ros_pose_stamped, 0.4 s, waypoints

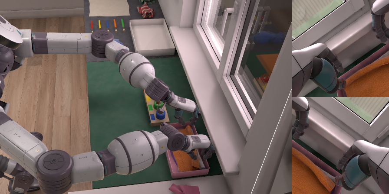R 1009 -310 102, 20 5 -98, 95 21 21, 20, tips 21 38 153, 30 79 155, 6 78 155. L 986 -112 102, 21 0 -98, -98 -1 -21, 20, tips 21 -38 153, 30 -78 155, 6 -78 154. Base. Camera 675 -1175 1287, 7 72 -69, 100 -6 4
right_pose: {position: {x: 1.0094, y: -0.3096, z: 0.1022}, orientation: {x: 0.621, y: 0.777, z: 0.082, w: 0.065}}
right_gripper: {position: 0.0204}
right_thumb: {thumb_x: 0.0213, thumb_y: 0.0377, thumb_z: 0.1531}
right_index: {index_x: 0.0303, index_y: 0.0786, index_z: 0.1548}
right_middle: {middle_x: 0.0058, middle_y: 0.0785, middle_z: 0.1549}
left_pose: {position: {x: 0.9861, y: -0.1124, z: 0.1023}, orientation: {x: -0.705, y: 0.701, z: -0.076, w: 0.073}}
left_gripper: {position: 0.0204}
left_thumb: {thumb_x: 0.0212, thumb_y: -0.0376, thumb_z: 0.1528}
left_index: {index_x: 0.0296, index_y: -0.0782, index_z: 0.1546}
left_middle: {middle_x: 0.0058, middle_y: -0.0784, middle_z: 0.1544}
base: {forward: 0.0000, left: 0.0000, turn_left: 0.000}

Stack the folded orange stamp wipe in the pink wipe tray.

right_pose: {position: {x: 1.0077, y: -0.3071, z: 0.1016}, orientation: {x: 0.621, y: 0.777, z: 0.082, w: 0.065}}
right_gripper: {position: 0.0196}
right_thumb: {thumb_x: 0.0213, thumb_y: 0.0376, thumb_z: 0.1536}
right_index: {index_x: 0.0303, index_y: 0.0782, index_z: 0.1548}
right_middle: {middle_x: 0.0058, middle_y: 0.0780, middle_z: 0.1546}
left_pose: {position: {x: 0.9826, y: -0.1112, z: 0.1048}, orientation: {x: -0.706, y: 0.701, z: -0.070, w: 0.071}}
left_gripper: {position: 0.0233}
left_thumb: {thumb_x: 0.0212, thumb_y: -0.0356, thumb_z: 0.1528}
left_index: {index_x: 0.0296, index_y: -0.0802, index_z: 0.1546}
left_middle: {middle_x: 0.0058, middle_y: -0.0804, middle_z: 0.1544}
